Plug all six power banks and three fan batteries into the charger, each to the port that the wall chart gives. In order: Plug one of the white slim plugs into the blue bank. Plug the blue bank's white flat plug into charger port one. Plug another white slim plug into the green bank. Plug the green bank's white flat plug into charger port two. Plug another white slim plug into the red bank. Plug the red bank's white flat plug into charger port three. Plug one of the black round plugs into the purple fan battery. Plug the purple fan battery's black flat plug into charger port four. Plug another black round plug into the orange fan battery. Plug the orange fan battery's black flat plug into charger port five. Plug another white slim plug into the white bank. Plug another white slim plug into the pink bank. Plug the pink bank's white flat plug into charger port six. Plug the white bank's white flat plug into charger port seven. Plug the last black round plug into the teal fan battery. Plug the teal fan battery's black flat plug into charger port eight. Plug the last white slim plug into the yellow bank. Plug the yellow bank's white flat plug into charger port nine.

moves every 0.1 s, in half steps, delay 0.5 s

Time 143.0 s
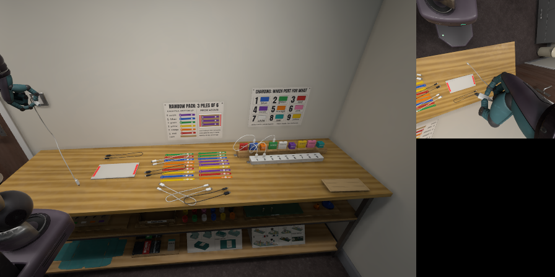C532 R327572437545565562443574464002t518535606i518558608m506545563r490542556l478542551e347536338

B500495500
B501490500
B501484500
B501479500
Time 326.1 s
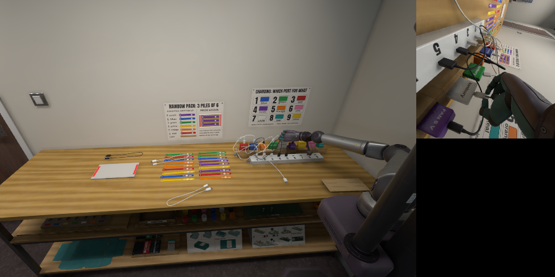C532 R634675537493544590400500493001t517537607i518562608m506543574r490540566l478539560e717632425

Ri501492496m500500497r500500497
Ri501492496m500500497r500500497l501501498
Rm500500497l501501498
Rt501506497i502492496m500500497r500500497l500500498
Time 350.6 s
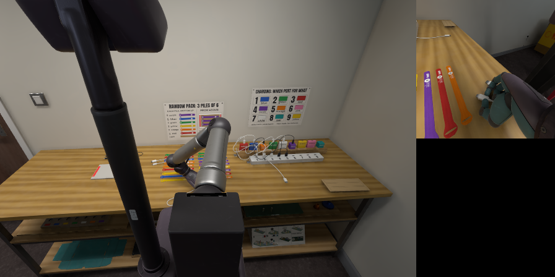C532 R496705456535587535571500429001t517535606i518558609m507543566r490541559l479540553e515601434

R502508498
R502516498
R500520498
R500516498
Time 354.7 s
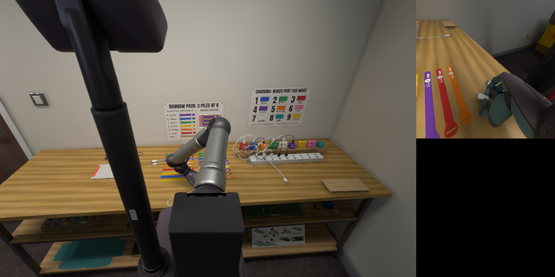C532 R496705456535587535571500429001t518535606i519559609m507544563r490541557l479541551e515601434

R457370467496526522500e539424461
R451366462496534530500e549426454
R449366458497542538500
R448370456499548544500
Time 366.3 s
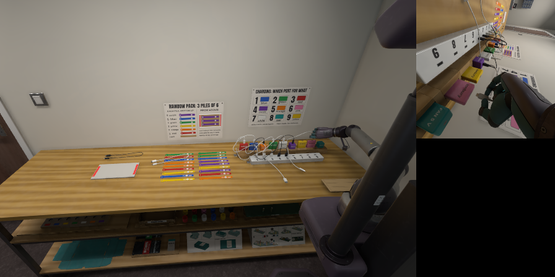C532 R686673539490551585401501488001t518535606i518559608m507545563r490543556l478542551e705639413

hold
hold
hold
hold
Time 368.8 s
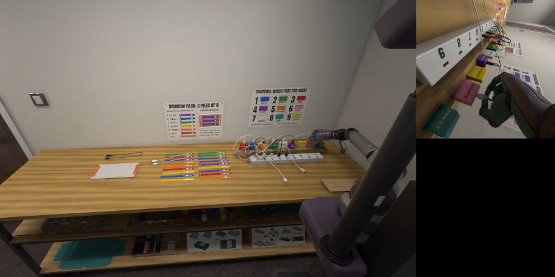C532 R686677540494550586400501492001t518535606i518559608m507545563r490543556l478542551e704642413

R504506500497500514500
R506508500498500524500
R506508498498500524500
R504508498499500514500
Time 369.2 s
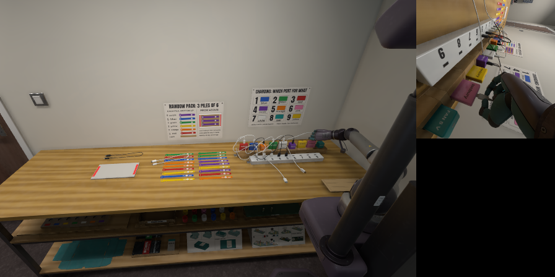C532 R686677540494550586400501492001t518535606i518559609m507545563r490543556l478542551e704642413

R500506498501500492500
R494506497502500472500
R492506497502500458500
R492508497502500456500
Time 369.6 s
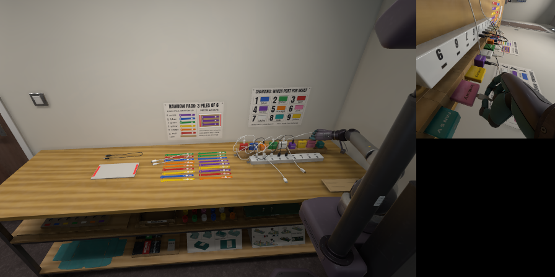C532 R687677540490550586401493492001t517535606i518559609m507545563r490543556l478542551e703643414

R494508497501500468500
R500508496501500486500
R506506498499500510500
R510506499498500530500
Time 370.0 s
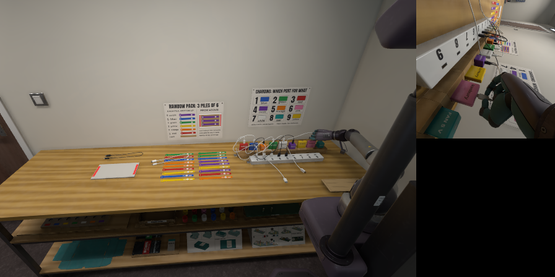C532 R687677540492550586400498492001t517535606i518559608m507545563r490543556l478542551e703644414

R512508499497500542500
R512510499497500542500
R508510497497500530500
R504508498499500512500
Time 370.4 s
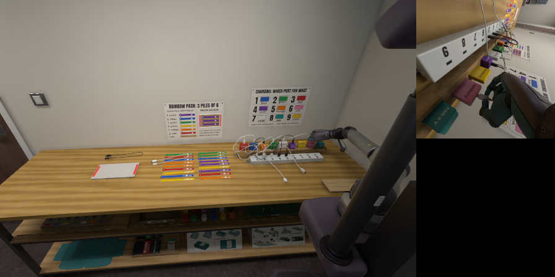C532 R686677540500550586401513492001t517535606i518559608m507545563r490543556l478542551e705639412

R498508496501500488500
R494506499501500470500
R492506497503500460500
R492508497503500460500
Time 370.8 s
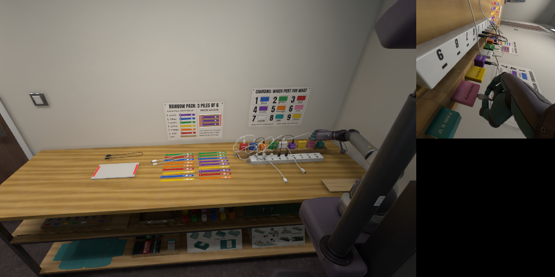C532 R687677540489550586401492492001t517535606i518559608m507545563r490543556l478542551e703644414

R494508497501500470500
R500506498501500488500
R504506498499500508500
R508506499498500522500t504517491
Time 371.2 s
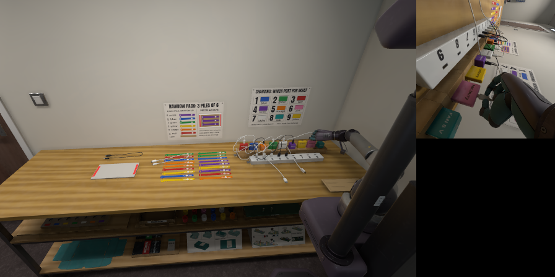C532 R687677540492551586400497492001t517535606i518559608m507545563r490543556l478542551e703644414

hold
R504508498
R502508498500500504500
hold
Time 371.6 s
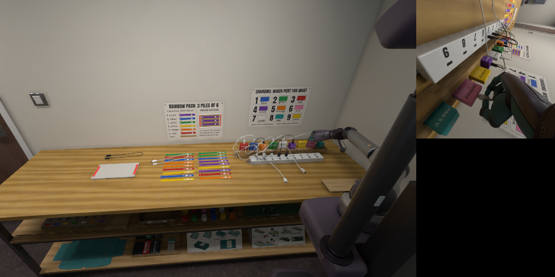C532 R686678540499550586401511492001t516535606i518559608m507545563r490543556l478542551e705640412

hold
R500494498
R502492498
R502490498
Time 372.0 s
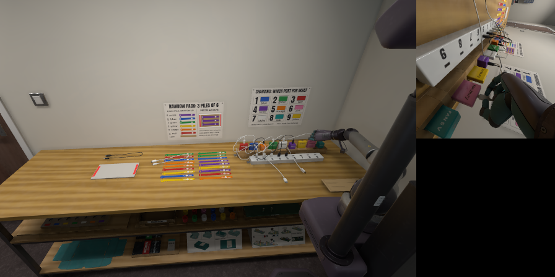C532 R686678540494551586400502492001t516535606i518559609m507545563r490543556l478542551e704642413

hold
hold
hold
hold
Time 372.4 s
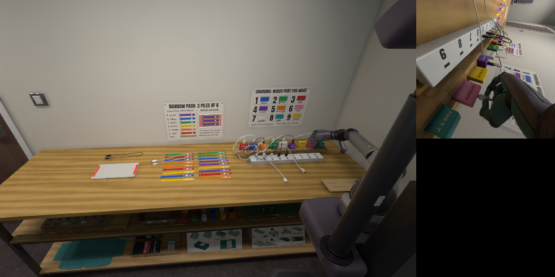C532 R686678540494551586400502492001t516535606i518559609m507545563r490543556l478542551e704643413

hold
hold
hold
hold
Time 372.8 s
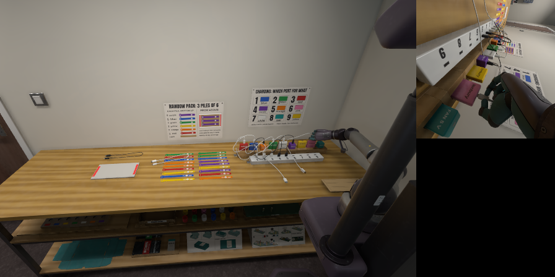C532 R687677540494551586400502492002t518535607i518558608m507545563r490543556l478542551e704642413

R496496496
hold
hold
R498498498
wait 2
R498506498
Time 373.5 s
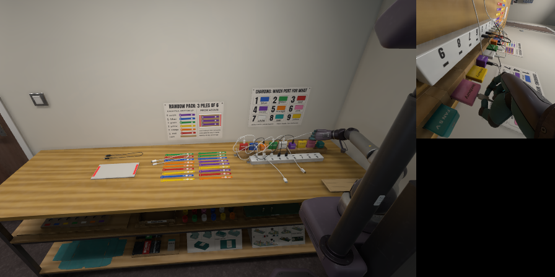C532 R686677540494551586400502492002t518535607i518558608m507545563r490543556l478542551e704642413

R498512498
R498512498
hold
hold
R500510498
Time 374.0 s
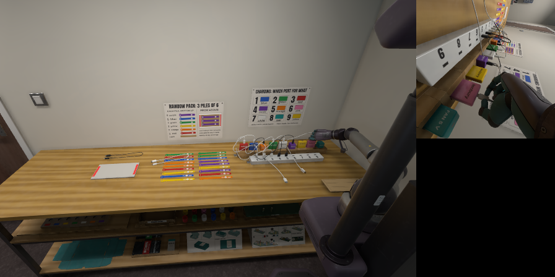C532 R686677540494551586400502492002t518535607i518558608m507545563r490543556l478542551e704642413

hold
Rt503518489
hold
hold
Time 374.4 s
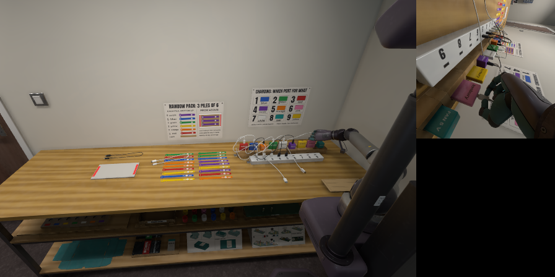C532 R686677540494550586400502492002t518535607i518558608m507545563r490543556l478542551e704643413

hold
R500502498t502509495i502490494
R500496498t501500500i500499500
Rt500498500i500502500
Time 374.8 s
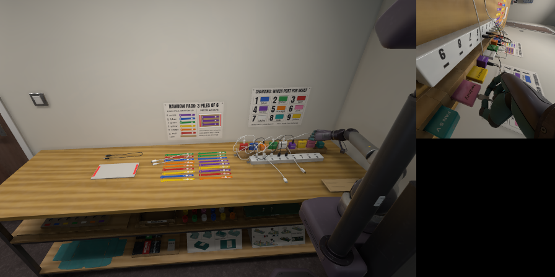C532 R686677540494550586400502492002t517535606i518558608m507545563r490543556l478542551e704643413

R500494498t500496501i500505500
R500490498504500502500t500495501
R500486498508502503500t500498500
R500484498512502503500i499502500m500499505r500498504l501498503
R498482500512502503500m500498507r500499503l500499503
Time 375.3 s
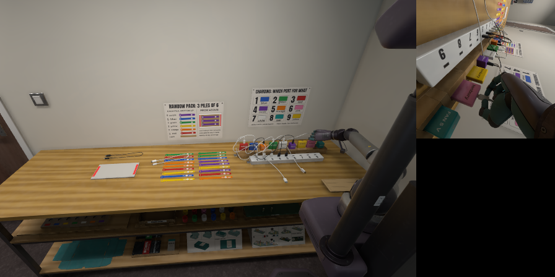C532 R686677540494551586400502492002t518534606i518558608m507545563r490543556l478542551e704642413

R498486500510500501500m500498507r500498507l501498505
Rm499500506r500500504l500499503
Rm499501504r500500504
Rm500501503r500500502l500500502
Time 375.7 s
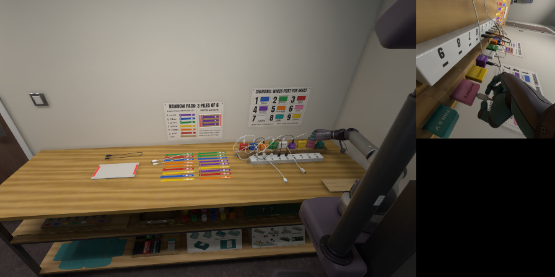C532 R686676540494549587400501492009t518530607i518563608m507545563r490543556l478542551e704643412

Rr500500502
Rr500500502
Rt500505500i501494500r500499502l501500502
R498500498
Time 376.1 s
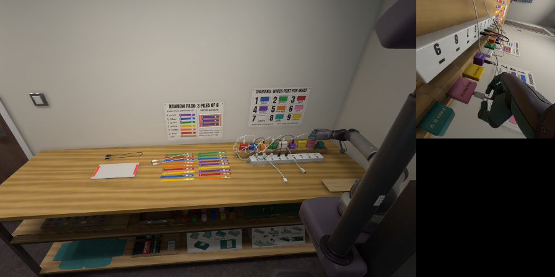C532 R686674540494544589400500493008t518531607i517564608m506542571r490541562l479540556e705644411

R496502498i501494500
Ri501494500
Ri500499500
Rt500500498i500496497
Rt501508494i502490493m500500498r500500497l500500498
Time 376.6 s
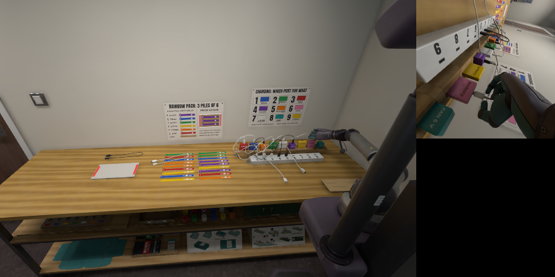C532 R686674540494544590400500493007t518531607i518563608m507543574r490541565l478540558e705644411

R500506498t502515490i503484489m500500497
R500510498t503517490i504483489m500500497r500500497l501500497
R502516498t502518489i503481488m500500497r500500497
R502520498m500500497r500500497l501500498
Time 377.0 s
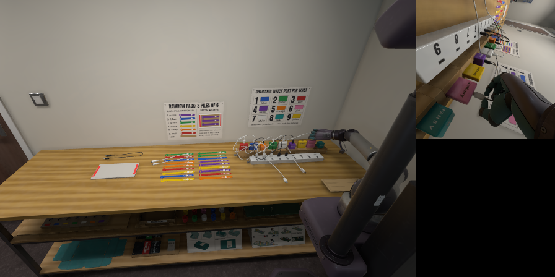C532 R686674540494544590400500493001t517535607i519557609m507543574r490540566l479539559e705645411

R500524498m500500497r500500497l500500498
R500526498m500500497r500500497l500500498
R500526498
Rt506518489m500500497r500501497l500501498
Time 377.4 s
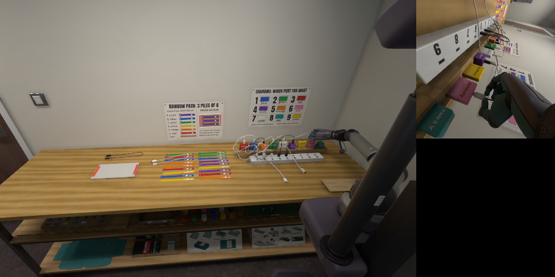C532 R686675540494544590400500493001t517534606i519557608m507543571r490540563l479540557e705645411

R500512498
R500502498
R500500500i504480486m500501498r499501499l500501498
hold
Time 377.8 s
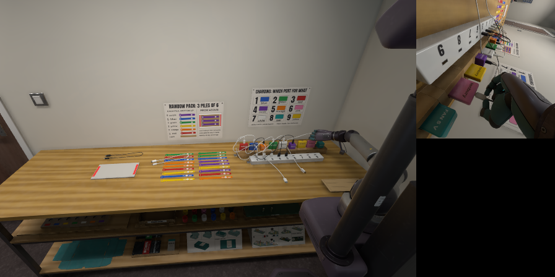C532 R686676540494544590400500493001t515535606i519558609m507543567r490540560l479540554e705646411

hold
Rr500502499
hold
hold
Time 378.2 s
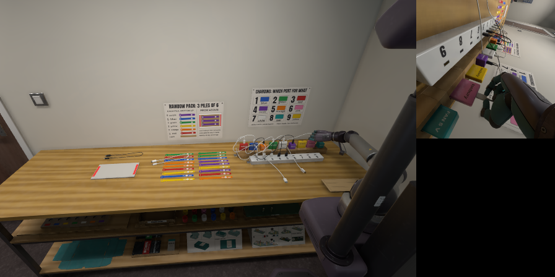C532 R686677540494544590400500493001t514535606i519558609m507544564r491541557l479541553e704646411

hold
hold
R500498498
hold
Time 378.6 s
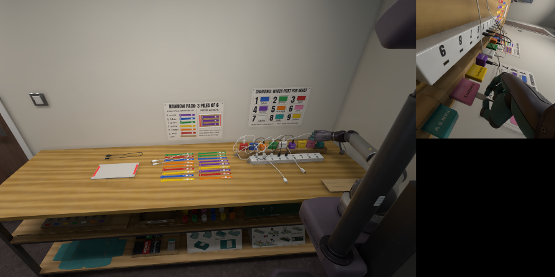C532 R686677540494544590400501493001t515535606i518557609m507545563r490542557l478541551e705646411

hold
hold
hold
hold
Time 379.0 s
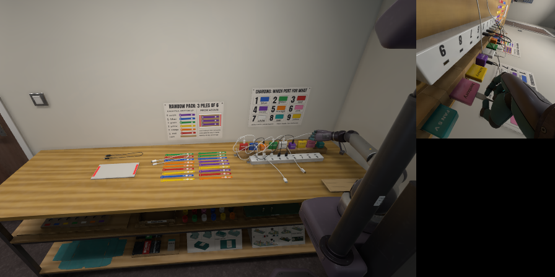C532 R686677540494544590400501493001t515535606i518557609m507545563r490543556l478541551e705646411

hold
hold
Rt504514493i503487492
Rt501504498i501496498
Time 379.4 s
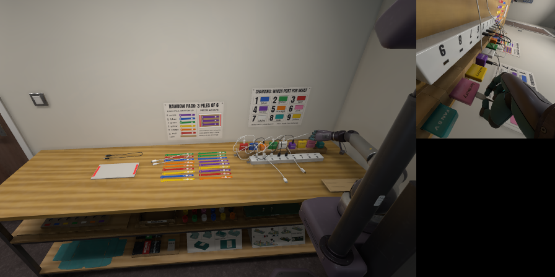C532 R686676540494544590400501493001t516535606i518557609m507545563r490543556l478541551e705646411

Rt500499500i500501500
Rt500496500i500504500
Rt500494500i499506499m500500501
Rt501490500i499512499m500499505r500500503l501498503
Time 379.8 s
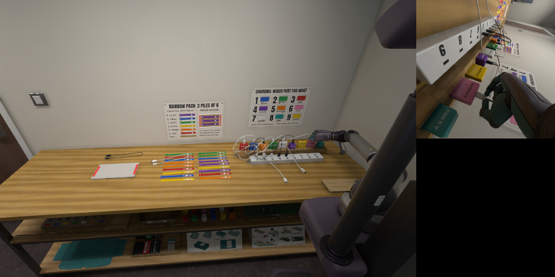C532 R686676540494544590400501493001t516534606i518557609m507545563r490543556l478541551e705646411

R498496498t501494500i499509499m500498507r500499504l500498505
Rt501498500i499505500m500499507r500498507l500499504
Ri499500500m500500506r500499504l500499505
Ri500499500r500500503
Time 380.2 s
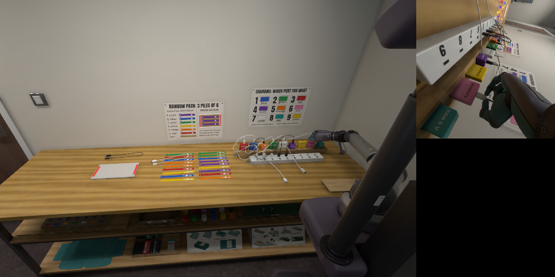C532 R686677540494544590400501493005t516532606i518560609m507545563r490543556l478541551e705646411

R498496496m500501503r500500502l501500503
R499494486r500500502
R498488474498500500500l500500501
R496476456490502501500r500499501l500500501
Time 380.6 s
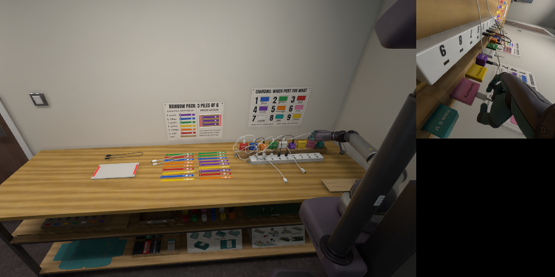C532 R686677540494544590400500493016t517525606i517569608m507543571r490541562l478540555e705646411

R491464441480506500500r500499501
R482456425460510499500
R473456414444516499500
R467460414432518500500
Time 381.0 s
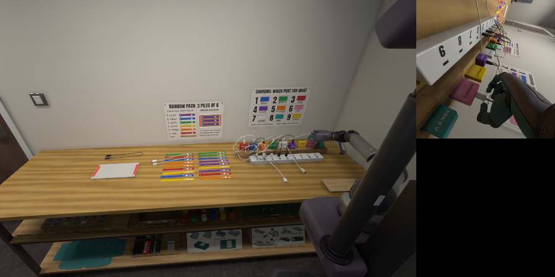C532 R686676540494544590400500493015t517526606i517568608m507544574r490541565l479539559e705646410

R463470421426520500500
R464478429424520502500
R462484433424522504500
R464494435424522508500
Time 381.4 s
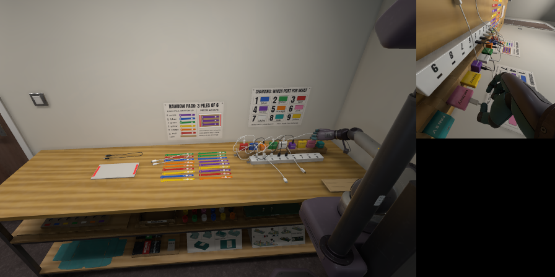C532 R685671530497555583400500496015t517526606i517568608m507544574r490540566l479539560e711640403

R467506437425522510500
R467522437425520512500
R467534439425520512500
R467546439427520514500
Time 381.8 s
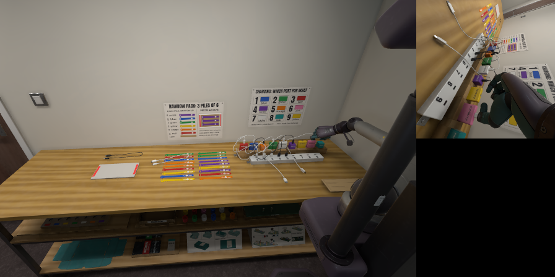C532 R680668517504583555400500507015t517526606i517568608m507544574r490540566l479539560e714620402

R467552439427520518500e474538544
R469560438427520520500e477562540
R471560438429520520500e481574536
R473556446439518519500e486574523
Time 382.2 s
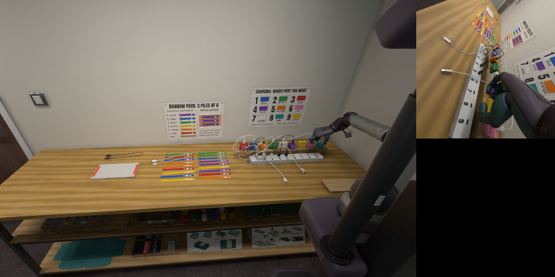C532 R674670506502599517402499519015t517526606i517568608m507544574r490540566l479539560e709610407

R478544456451514516500
R486528471e493546509
R493512485484504505500
hold
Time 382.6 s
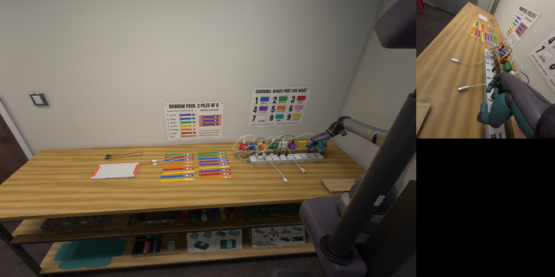C532 R669679495492597477405499530015t517526606i517568608m507544574r490540566l479539560e705614414

R498500496
hold
hold
hold
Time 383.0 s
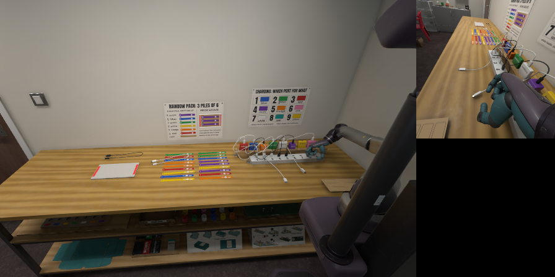C532 R666685487482587455407500537015t517526606i517568608m507544574r490540566l479539560e703624417

hold
hold
R500500498
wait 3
R498500498500498500500t500501500i500499500
R490508497500488500500t500502499i500498499
R480518496500474500500t501506498i501494498m500500498r500500498l500500498
R467532493500458500500t500502499i500498499m499500500r500499500l501500500
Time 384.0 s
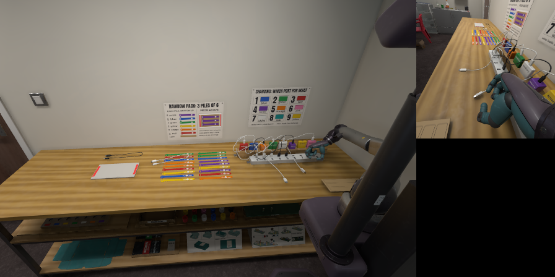C532 R665686487482587454407500537015t517526606i517568608m507544574r490540566l479539560e703625417

R457544490500444500500t501505499i501495499m500500498r500500498l500500498
R451552488500436500500t500497501i500502501m500500501r500500502l500500501
R449556486500432500500
R451560486500434500500i499503501r500500502
R455566486500438500500t500499501
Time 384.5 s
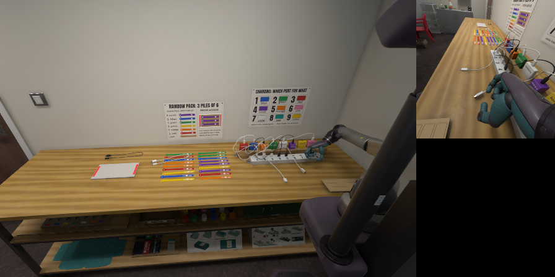C532 R664687487484587453405500532012t517528605i517566607m507544574r490540565l479539559e702626419

R467564489500454498500
R479556492500472498500
R490538495500486500500
hold
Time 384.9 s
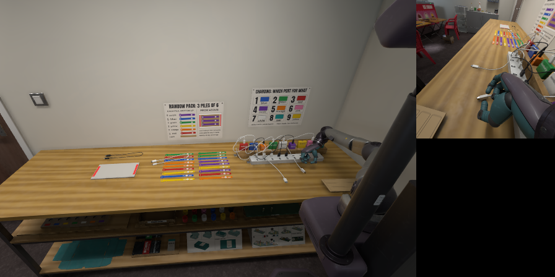C532 R658695485500587450400500501011t517529605i518565607m506544574r490540566l478539559e691631429

hold
hold
hold
hold
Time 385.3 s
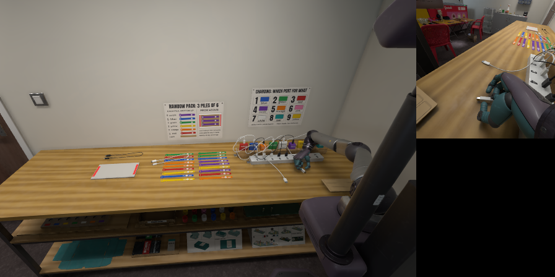C532 R653705484514587452404500473012t517528606i517566607m506544574r490540566l478539560e679636436

Rl501500500
hold
hold
Rt500501500i500499500
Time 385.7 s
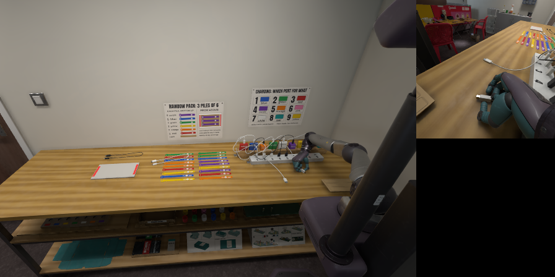C532 R652708484515587452404500470012t517528606i517566607m506544574r490540566l479539560e677637436

Rt500505500i500495501
hold
Ri501495500
Rt500502500i501494500
Ri501494500
Rt500502500i500495500
Rt500503500i500494500
